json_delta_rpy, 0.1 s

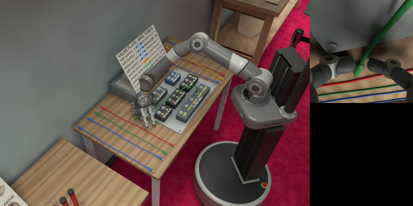R 702 -226 849, 29 23 -93, -47 88 8, 17, tips 0 -21 158, 30 125 157, 0 19 160, -30 125 157. Base. Camera 854 1009 2344, -14 -66 -74, -98 21 0

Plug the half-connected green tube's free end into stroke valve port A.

{"arm": {"position": {"x": -0.1, "y": -0.3, "z": -0.8}, "rotation": {"roll": 0.1, "pitch": -0.1, "yaw": 0.0}}}
